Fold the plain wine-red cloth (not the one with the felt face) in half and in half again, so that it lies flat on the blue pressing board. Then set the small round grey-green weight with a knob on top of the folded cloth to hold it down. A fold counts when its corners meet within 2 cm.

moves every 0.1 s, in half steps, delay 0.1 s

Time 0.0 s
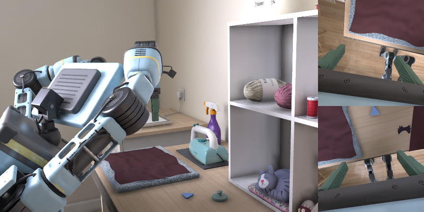C510 R491556533500600501534501406110e478538466 L437570621500600500534500406110e361531615

hold
R498494499 L498494499
R496478498e494480499 L498478499e499492511
R496458500501500498500e488460500 L496460498501500498500e497478514
R497448501e485452503 L497450501e497464510
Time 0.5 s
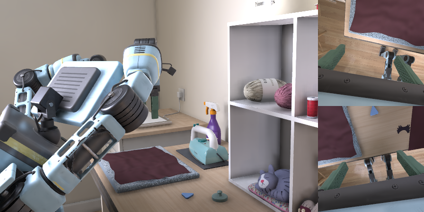C510 R491552533500600501534501406110e477536466 L437567621500600500534500406110e361531616

R500450500e485454507 L498450499e503460504
R503456499e485458506 L502456501e504460502
R502464501e489462503 L502464501e504462502
R502470501e492464502 L502468501e503466504
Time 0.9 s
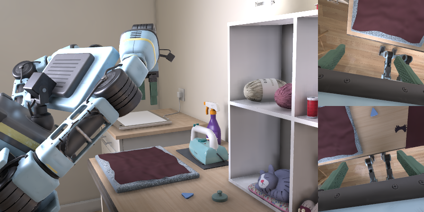C510 R491542533501600501534501406110e474526467 L436556621501600500534500406110e361522617

R504480502499500502500e498470499 L504480502e502472508
R504496502 L504494502499500502500e503488506
hold
R503502499
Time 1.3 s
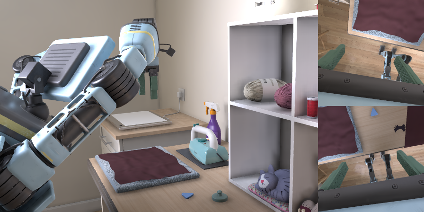C510 R491539533500600501534501406110e473520467 L437553621500600499534500406110e361517618

hold
L498498499
hold
L498500504
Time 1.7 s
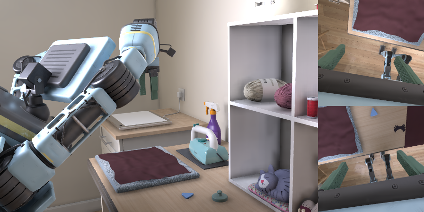C510 R491539533500600501534501406110e473520467 L437553621500600500534500406110e362517618

L495500509499498497500
L490500515499494497500
L486500522499492497500e482506504
L480502528497492496500e477508504
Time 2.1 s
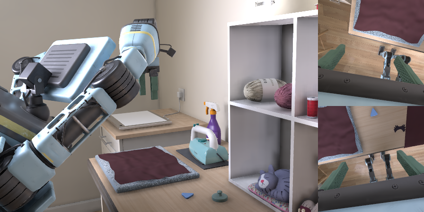C510 R491539533500600501534501406110e473520467 L435553624501600499537499407110e360518619

L475504534498490495500e472514505
L472508539498488495500e469518506
L470510543497486494500e468522508
L465512547495486493500e465526510
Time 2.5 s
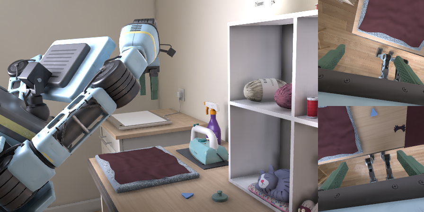C510 R491539533500600501534501406110e473520467 L430554632506600498544496410110e354521620

L462518548495486493500e462532511
L460524549493484492500e462536511
L460532549492484493500e464542512
L461538550492486493500e467546514
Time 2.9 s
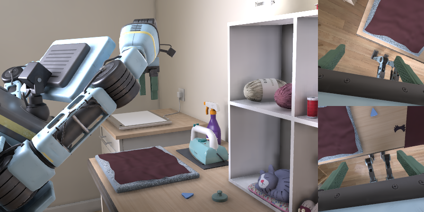C510 R491539533500600501534501406110e473520467 L421558642512599494554488416110e346528623

L465544547489486494500e472550514
L470552543489488494500e475554516
L476558539489490494500
L484562534489492496500
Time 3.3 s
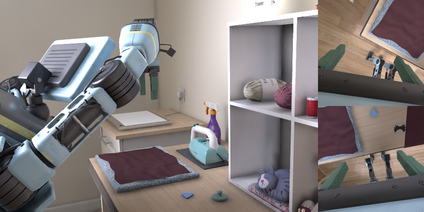C510 R491538533500600501534501406110e473520467 L414568652518597488561479423110e340539626

L492568527487494495500e497562519
L500570521489496496500e501566519
L510572515489498499500e512564520
L521570507489502499500e519560519
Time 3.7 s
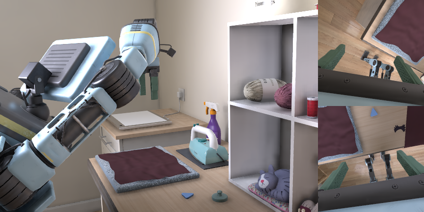C510 R491539533500600501534501406110e473520467 L413583658523595479563469429110e338553630

L531568501491504500500e526556519
L539564499493506501500e534548516
L545558493495508502500
L552552488496510503500
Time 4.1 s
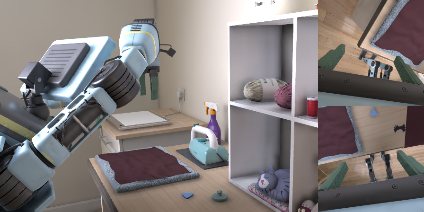C510 R491539533500600501534501406110e473520467 L420598658522593472560465429110e344565634

Re500498500 L555544487498512504500e551530514
L557538483503514504500e552520513
L565530481505516503500e559510514
L565524481506516506500e561510509
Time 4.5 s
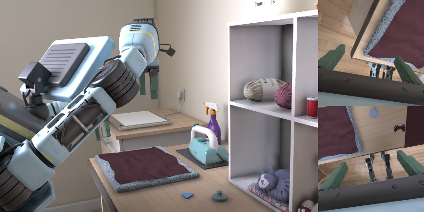C510 R491538533500600501534501406110e473520467 L432607655517594470554466423110e354572637

L556514485509514505500e555500507
L552508485511512506500e548492504
L551500487511512504500e551490503
L548496487513512505500e547484501
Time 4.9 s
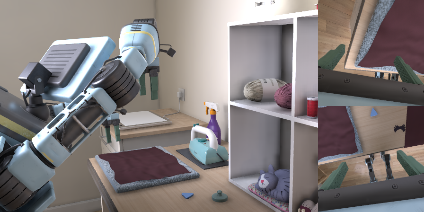C510 R491539533500600501534500406110e473520467 L444610651510596475547473416110e367572638

L542494491515512506500e544482499
L538488493514510503500e539478499
L534486496514510503500e536478497
L529484497514508503500e531478497
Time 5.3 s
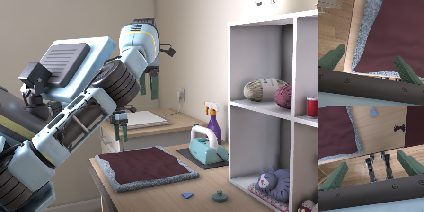C510 R491539533500600501534501406110e473520467 L453608650505599484540483410110e377568638

L525486500511506504500e530478496
L521486500511506504500e521478495
L518486501511504501500
L513488500509504500500
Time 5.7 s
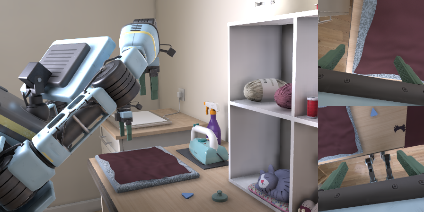C510 R491539533500600501534501406110e473520467 L459605649502600493536493407110e383563637

L509490500506502501500
L506494501505502503500e507490499
L504496502e505492498
Le500496500
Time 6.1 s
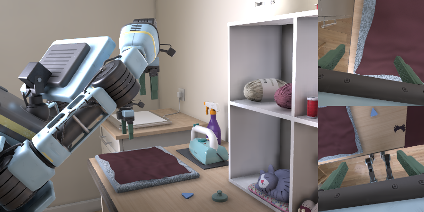C510 R491538533500600501534501406110e473520467 L461603649500600498534498406110e386561637

hold
hold
L500506500500500500474
L500530500
L499556502500500500460
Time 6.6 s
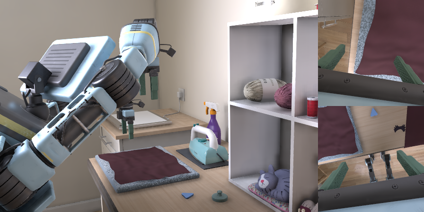C510 R491539533500600501534501406110e473520467 L461604649500600498534498406109e386561636

L498562504500500500463
L499556502500500500462
L500548500
L500540500
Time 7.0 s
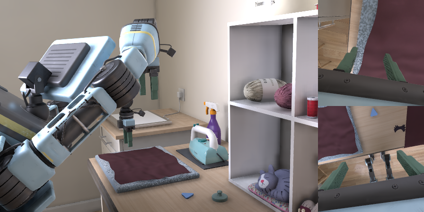C510 R491539533500600501534501406110e473520467 L460616650500600498534498406051e385565637

L500532500
L500528500e496500500
L500522500
L500520500
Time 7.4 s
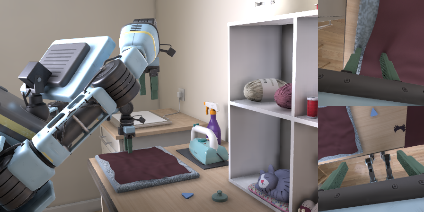C510 R491539533500600501534501406110e473520467 L460623650500600498534498406042e385567637

L500520500500500500500
hold
hold
hold
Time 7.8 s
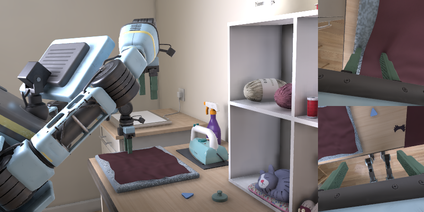C510 R491538533500600501534501406110e473520467 L460623650502600497534497406042e384567637

R513508464 L502516496501500503492
R525516425 L502512492501500503483
R532520404 L504510489
R528518406 L500510496502500501490
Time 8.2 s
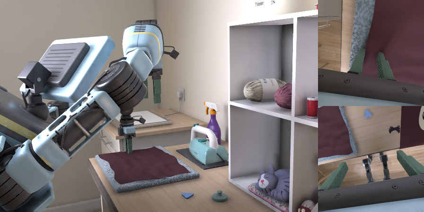C510 R495541522500600501534501406110e478521458 L461623648501600497534497406025e385567637

R524516410 L501510494498500499500
R527518410e517516411 L501510494497498501491
R529518409e509516412 L502510492497500501500
R528516408e506520414 L501510494498500499495
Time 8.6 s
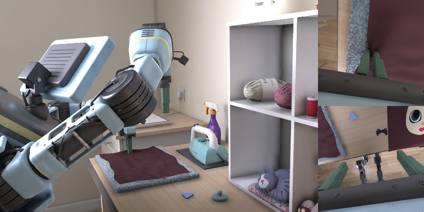C510 R500545501500600501534501406110e484525437 L462623647502600495535495406008e385567637

R527516410e502522417 L503510490
R528518408e498522419 L503512490
R528518408e491520420
R529520409e485518423 L501510494
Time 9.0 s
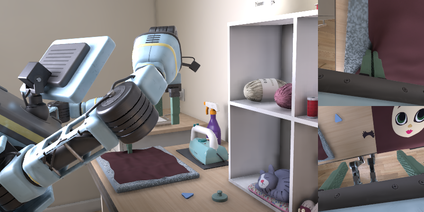C510 R506548481500600501534501406110e484529418 L462623645503600495534494406002e385567637

R529518409e480516428 L500508496503500504500
R528518408e477516430 L502502496509500505500
R528518408e475516434 L503478495519500508500
R527516410e475516441 L501452494528500511500
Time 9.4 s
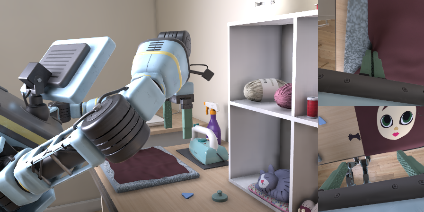C510 R512553461500600501534501406110e480533402 L462623645500600500534500406002e385567637

R528516408e472514443 L502436492534500512500
R525516413e472514451 L503438490536500513500
R515510447e482508470 L506440489534500512500
R505504482 L506444485534498514500
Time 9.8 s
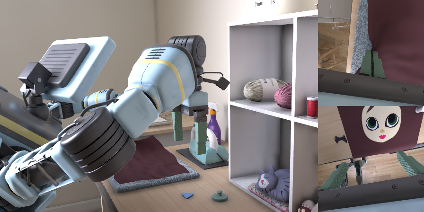C510 R517556442500600501534501406110e474537390 L463610643491596525533526409002e390561636

L508444481534498514500
L509444475534500514500
L512442466536500513500e548450471
L515444460536500513500e549442465
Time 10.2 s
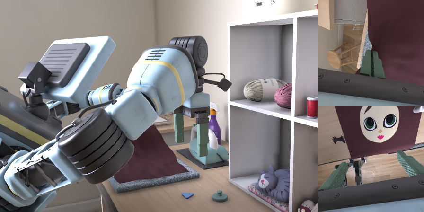C510 R517556441500600501534500406110e473537388 L465598638482586548529551419002e399555632

L518450455534500514500e554440456
R500500500 L521460450534500514500e561432442
L521470445533500511500e561432433
L522482439530500512500e563444427
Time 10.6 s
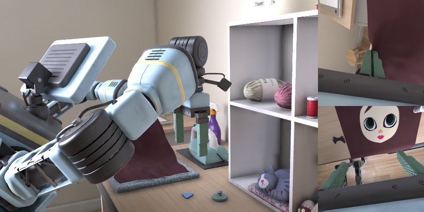C510 R517556441500600500534500406110e473537389 L468588628475568569523573436002e410541622

L528498429525500509500e568460421
L533506415519500506500e571474416
L536512406515500506500e572486410
L537518404513500505500e571496404
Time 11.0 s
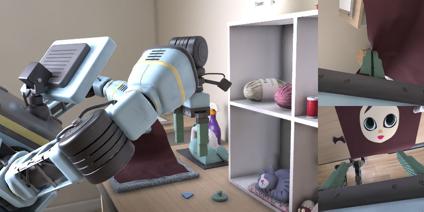C510 R517556441500600500534500406110e473537389 L474588611471553580518585450002e425532605

L534526409508500502500e560508414
L533534415e554522427
L531550423e545532438
L529564427496500500500e544544444
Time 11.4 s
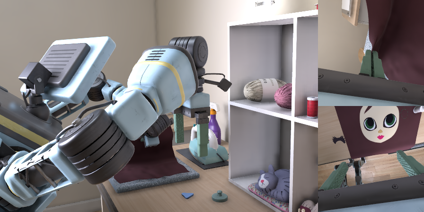C510 R517556441500600501534500406110e473537389 L482594592470548582517588455002e438533586

L527576430494500499500e540554451
L525578438495502497500e534554455
L513550464e518536476
L504518489498500499500e506514494
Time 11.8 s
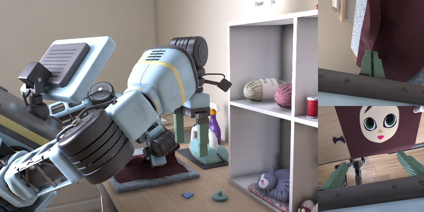C510 R517556441500600501534500406110e473537388 L487610577471551581517586452002e447544574

hold
hold
L500500500
hold
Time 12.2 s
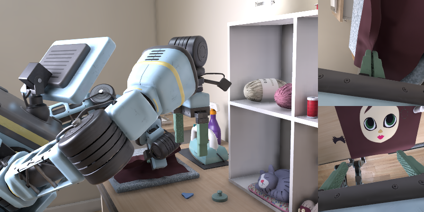C510 R517556441500600501534500406110e473537389 L487610577471552580518586451002e448546574

hold
hold
hold
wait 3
L505512491498500499500
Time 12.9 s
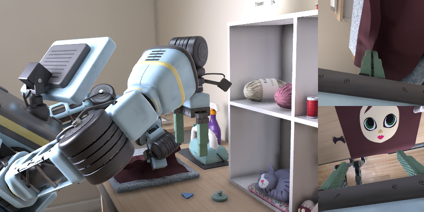C510 R517556441500600501534500406110e474538389 L487610577471552580518586451002e448546574

L507524483496500498500
L509528480496500498500
L509526480496500498500
L509528480496500500500
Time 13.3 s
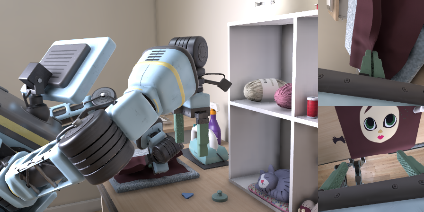C510 R517556441500600501534500406110e474538389 L488615574471554579519584449002e449549572

L508524481496500498512
L504514489
L502500496498502499514
L501492498492502498500
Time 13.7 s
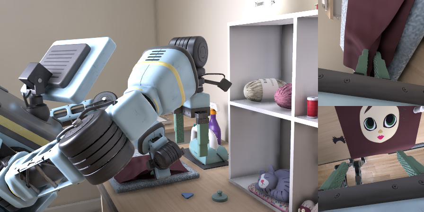C510 R517556441500600501534500406110e474538389 L490619570471556578520583448021e451553569

L504488493485500494500
L509478480475500491500
L510472469471500491500e485466519
L509468471470500488500
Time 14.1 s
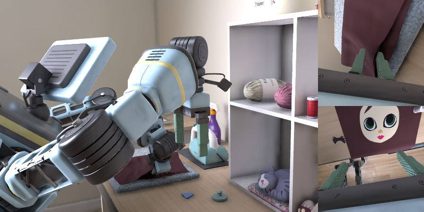C510 R517556441500600501534500406110e474538389 L491615567475568569523574436026e449549573

L507468479470500488500
L506466485467500489500
L504464489467500489500
L502462492468500487500
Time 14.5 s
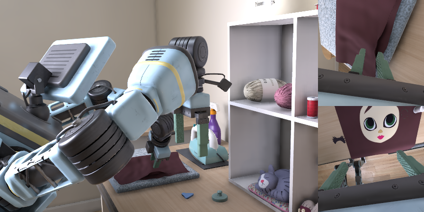C510 R517556441500600501534500406110e473537389 L493608563481584551529555421026e445543580

L502466496472500489500
L500478500482500495500
L500494500494500499500
hold
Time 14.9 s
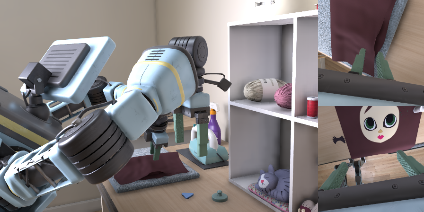C510 R517556441500600501534500406110e473537389 L493602562487592536532539413026e440539589

hold
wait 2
L487500511499486497500e491494513
L476500523498472492503e478490531
L473500529496466491500e474492538
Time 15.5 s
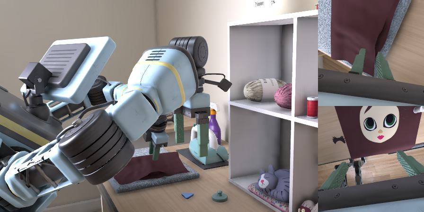C510 R517556441500600501534500406110e474537389 L491602563486593535538538416027e439539590

L471502528494466490500e474494538
L474502527496466491500e473494537
L472502526496466491500e474496536
L474502527496466491500e470498538
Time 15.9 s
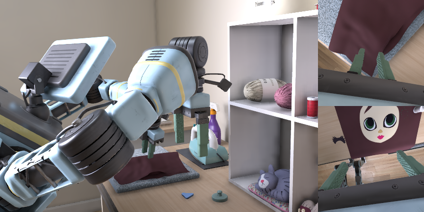C510 R517556441500600501534500406110e473537389 L485602569484595528561532428029e433537598

L474504527496466491500e468498537
L474504527496468491500
L472504526496468491503
L472504526495466493500
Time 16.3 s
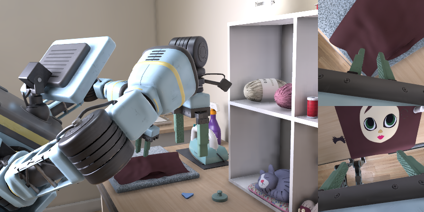C510 R517556441500600501534500406110e473537389 L479603575485597521580525445030e427537606

L475506525496466491500
L475506525496466491500e462514541
L475506525496468491500e461522542
L476508528496468491500e461520538
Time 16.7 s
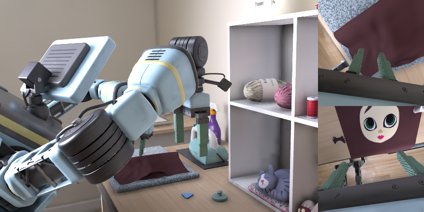C510 R517556441500600501534501406110e473537388 L474604581486598514593517467032e419538615

L477508526496466491500e460518535
L475506525496466491500e458520534
L475510525496468491503e456524535
L475510525496468491500
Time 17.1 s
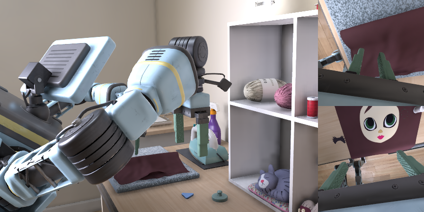C510 R517556441500600501534500406110e473537389 L468605586491599508599510491032e410543623

L475510525495466493500
L475512525495466493500e458528527
L475512525496468491500e455534528
L477514526496468491500
